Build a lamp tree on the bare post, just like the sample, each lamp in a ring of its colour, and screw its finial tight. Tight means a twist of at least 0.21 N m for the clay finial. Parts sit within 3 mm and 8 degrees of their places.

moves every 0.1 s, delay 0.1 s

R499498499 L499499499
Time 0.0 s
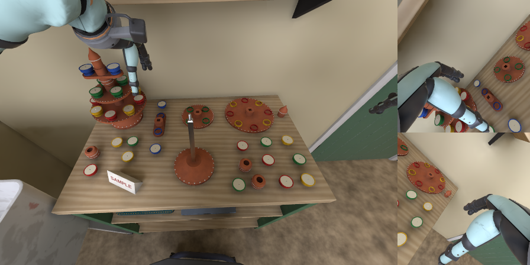C552 R592558297500600500506500600081t513490603i518589604m503590605e634542219 L467549328500600500494500400081t513510603i518411604m503410605e397529285

R499496498 L499500499
R499491497e499487496 Le501499499
R499486497501500500500e498477493 Le500497498
R499483497e498471492 Le500495497
R499483498e498470494 Le500495496
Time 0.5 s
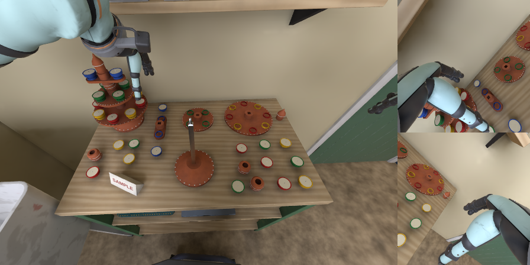C551 R592558298500600500506500600081t513490603i518589604m503590605e633541219 L467553330500600500494500400081t513510603i518411604m503410605e396531286

R500483499e498468494 Le500494496
R500485499e498471495 L500500500e501496496
R500489500e498477497 Le501497498
R499493500500500500500e498484498 L499498499
R499498500e499495501 L499499499
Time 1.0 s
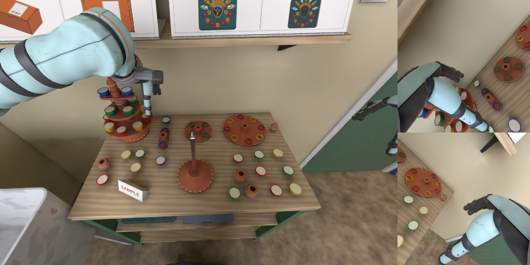C548 R592563305500600501506499600081t513490603i518589604m503590605e633537222 L467565337500600500494500400081t513510603i518411604m503410605e397539290

R500498500500500500500e499498502
Re499499502
hold
hold
B501500502
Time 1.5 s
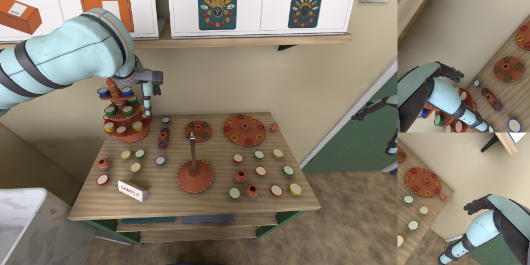C548 R592563305500600500506500600081t513490603i518589604m503590605e632537222 L467565337500600500494500400081t513510603i518411604m503410605e397539290

R499498499 B505503514
B510506531
B515509546
B518511555
B518511555
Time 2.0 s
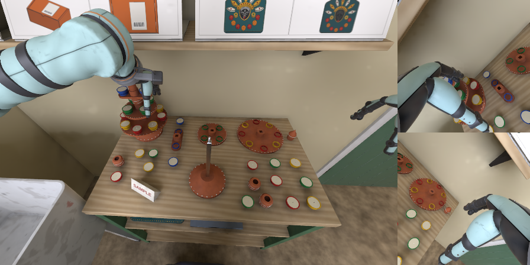C548 R592563306500600500506500600081t513490603i518589604m503590605e633536219 L467565337500600500494500400081t513510603i518411604m503410605e398540292

B516510546
B511507531
B504502514
hold
hold
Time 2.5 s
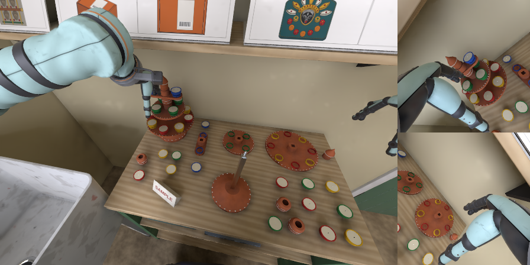C548 R593562305500600500506500600081t513490603i518589604m503590605e633537221 L467565336500600500494500400081t513510603i518411604m503410605e397539289

hold
hold
hold
hold
hold
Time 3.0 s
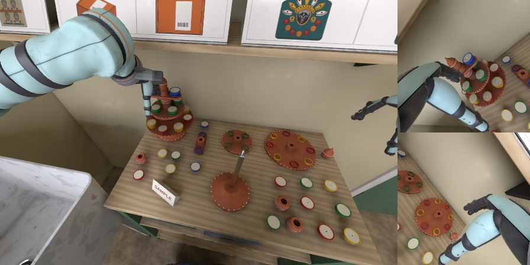C548 R592563306500600500506500600081t513490603i518589604m503590605e633536222 L467565337500600500494500400081t513510603i518411604m503410605e397539290

hold
hold
R498494498500498501500t500503501i500497501m500497500
R496489497500497502500t500509501i500491501m500491500
R496491497500497502500t500512501i500489501m500488500
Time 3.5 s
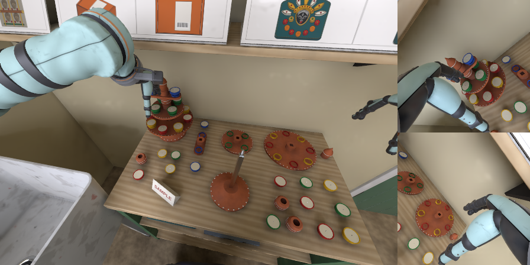C548 R592561305499600500504500600081t513491604i518587605m503588605e632537222 L467565337500600500494500400081t513510603i518411604m503410605e397539290

R494495496500496503500t500512500i500488500m500488500
R489500492500492505500t500510500i500490500m500489500
R484504489500489507500t500510500m500496500
R480509488499487509500t500502500i500499500m500499500
R479513488498486510500t500506500i500497500m500498500
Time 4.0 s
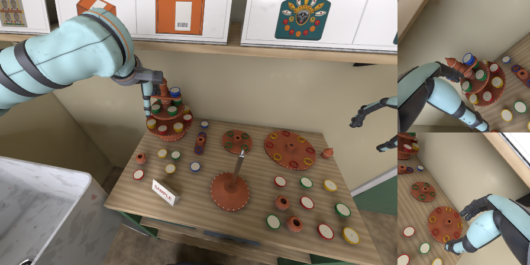C548 R586562302489599499490500599051t513508605i518571606m503573605e633541222 L467565337500600500494500400081t513510603i518411604m503410605e397539290

R479518487498485510500t501520497i500487499m500492499
R479524487498485510500t500503500i500498500m500499500
R479532488497485510500t500494500i500504500m500501500
R480538489496486509500i500507500
R482543490496487508500e497534502
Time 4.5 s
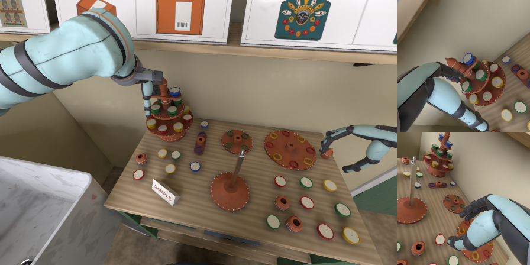C548 R574576296473596489462500592045t513513604i518569606m503571605e634555221 L467565337500600500494500400081t513510603i518411604m503410605e397539290

R484546490497489507500t500497500e494539501
R486548492497491505500e493539499
R488548493497493504500e491536499
R490547494498494503500e489536497
R492544495498495503500e488534497
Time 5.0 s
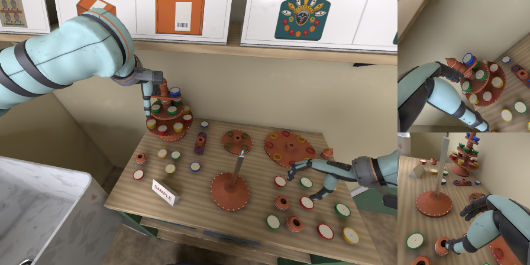C548 R566603291465591477446500584050t513508605i518570605m503571605e631575220 L467565337500600500494500400081t513510603i518411604m503410605e397539290

R494534496498496502500e489526499
R496523497499496501500e492517500
R498511498
R499502499
R500498499500500500500
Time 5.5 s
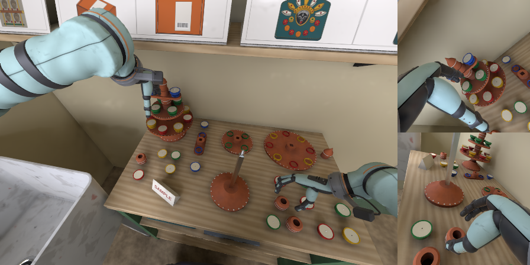C548 R563618290464589473440500580050t513508605i518570605m503571605e626587218 L467565337500600500494500400081t513510603i518411604m503410605e397539290

R500498499
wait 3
R499497499
hold
hold
R500498499
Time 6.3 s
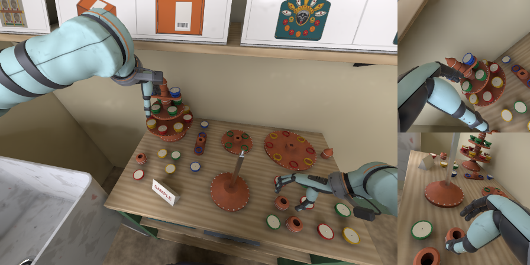C548 R563617290464589473440500580050t513508605i518570605m503571605e626587219 L467565337500600500494500400081t513510603i518411604m503410605e397539290

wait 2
R500512499t500503500i500498500m500499500
R500525500t500511500i500493500m500497500
R499523500t500504500i500498500m500499500
R499515499t500498500i500501500m500499500
R500506499
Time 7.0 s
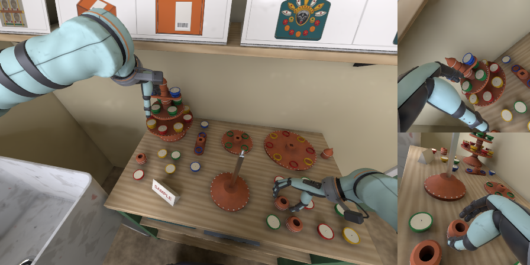C548 R564625290464589473440500580041t513515605i518566605m503569605e624592217 L467565337500600500494500400081t513510603i518411604m503410605e397539290

hold
R499499499
hold
Rt500503500i500497500m500497500
Rt500508500i500492500m500492500
Rt500502500i500499500m500499500
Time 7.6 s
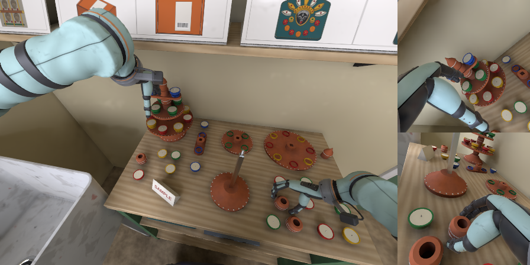C548 R564627290464589473440500580046t513510605i518568605m503569605e623593217 L467565337500600500494500400081t513510603i518411604m503410605e397539290

Rt500506499i500496499m500498499
Rt500503500i500495500m500496500
Rt500504500i500495500
Rt500499500i500501500
Rt500502500i500499500m500501500
Rt500508499i500495499m500499499
Rt501513498i500491499m500497499
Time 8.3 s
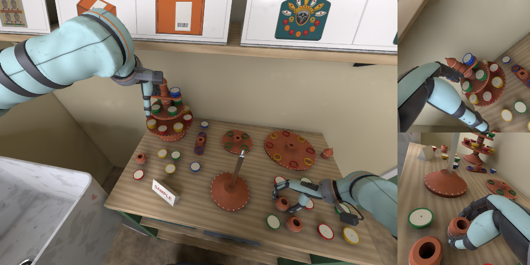C548 R564627290464589473440500580034t513516605i518562605m503562605e623593217 L467565337500600500494500400081t513510603i518411604m503410605e397539290

R500497499t501514497i500491498m500496499
R497488500t501514497i499490498m500495499
R494477501m500494499
R487464503e507487516
R481456504e508484524
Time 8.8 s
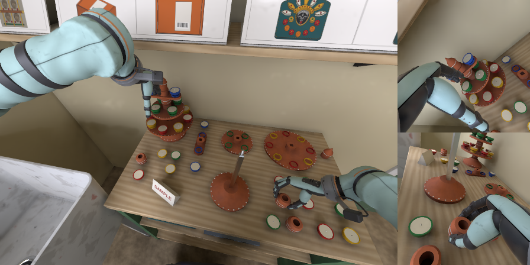C548 R562621290464589473440500580030t513518604i518560605m503562605e625590219 L467565337500600500494500400081t513510603i518411604m503410605e397539290

R478452505e508479529
R476451505e506476533
R475450505e503475536
R474451505e501475538
R475451505e498474538
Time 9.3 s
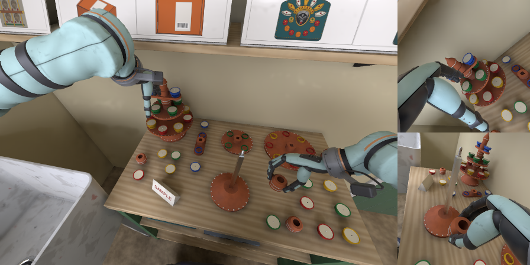C548 R549595294465589473440501580030t513518604i518560605m503561605e628578235 L467565337500600500494500400081t513510603i518411604m503410605e397539290

R475451505e494474539
R474451505e491474539
R472453506e487475540
R469461508e481480541
R468471510e477487540
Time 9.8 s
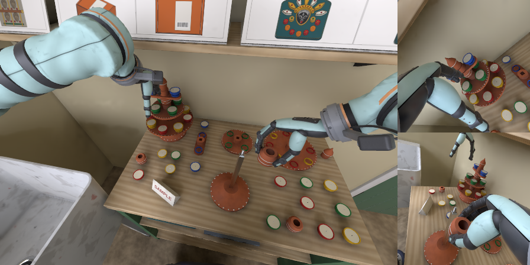C548 R535569297465589473440501580030t513518604i518560605m503561605e625562256 L467565337500600500494500400081t513510603i518411604m503410605e397539290

R474484509
R483496507
R492501503
R497502500
hold
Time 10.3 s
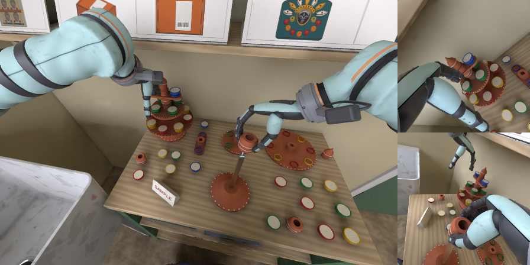C548 R525565301464589473440501580030t513518604i518560605m503561605e616558270 L467565336500600500494500400081t513510603i518411604m503410605e397539290

hold
Rt499513497
hold
R500499499
R499503498503500496500
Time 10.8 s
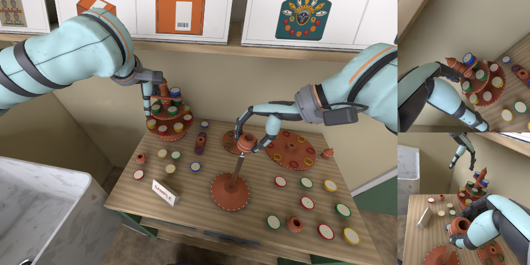C548 R524565301464589473440500580030t512518604i518560605m503561605e616559270 L467565336500600500494500400081t513510603i518411604m503410605e397539290

R497507497505500492500
R497510498504500493500
R498511499
R500510499
R501509498
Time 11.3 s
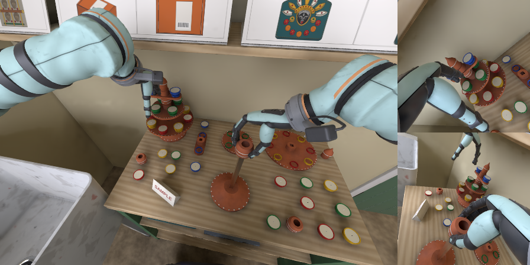C548 R524570301472593478440501580030t512518604i518560605m503561605e615558271 L467565337500600500494500400081t513510603i518411604m503410605e397539290

R500508498
R500510499
R500521500
R500533499t502513497
R500542499e498536489
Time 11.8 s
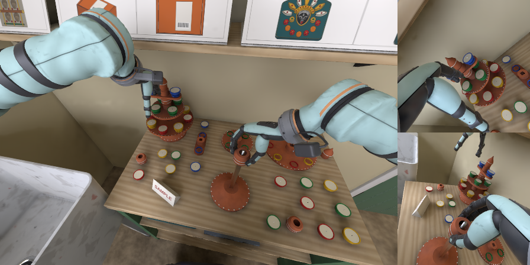C548 R524580301472593477440501580030t512518604i518560605m503561605e616564269 L467565337500600500494500400081t513510603i518411604m503410605e397539290

R500548499e497541485
R500550498e496539482
R500549498e495536481
R500542499
R500533499
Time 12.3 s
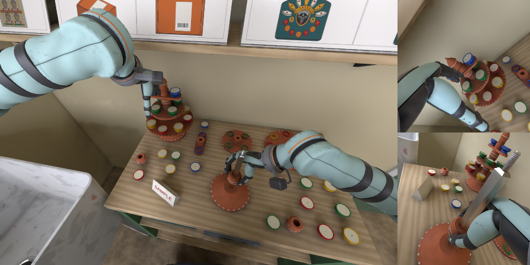C548 R524607301471593477440501580030t513518604i518560605m503561605e614584260 L467565337500600500494500400081t513510603i518411604m503410605e397539290

R500523499
R500515499
R500507499
R500501499
hold
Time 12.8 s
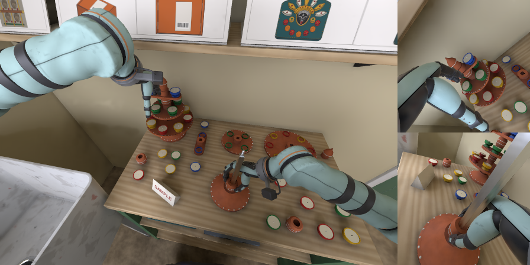C548 R524617301472593477440501580030t513518604i518560605m503561605e613592255 L467565337500600500494500400081t513510603i518411604m503410605e397539290

Rt500514497
Rt500510498i500494499m501496499
Rt500503500i500498500m500499500
Rt500499500i500501500m500501500
Rt500499500i500501500m500501500
Rt500499500i500502500m500502500
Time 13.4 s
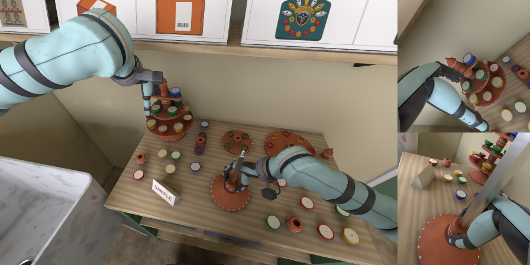C548 R524617301472593478440501580033t513516605i518561605m503562605e613592255 L467565337500600500494500400081t513510603i518411604m503410605e397539290

Rt500498500i500502500m500502500
Rt500494500i500506500m500505500
Rt500493500i500508500m500506500
hold
hold
hold
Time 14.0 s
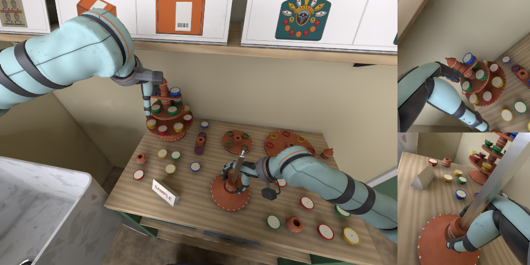C548 R524617301472593478440501580046t512510605i518569605m503569606e613592255 L467565337500600500494500400081t513510603i518411604m503410605e397539290

hold
R501497500
R509490506
R519482512500500501500
R529481518499500501500
R538484524499500501500e513483495
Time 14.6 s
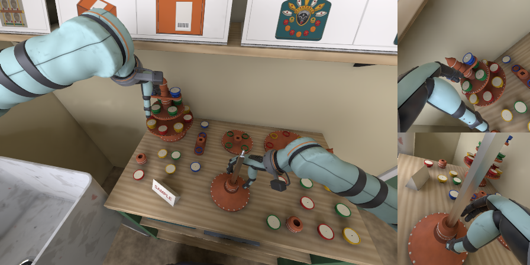C548 R530612305471593477440501580048t512509605i518570605m503570605e616588255 L467565337500600500494500400081t513510603i518411604m503410605e397539290

R542488526e511488493
R543492526499500501500
R543495527499500502500
R543498527
R543500526499501501500
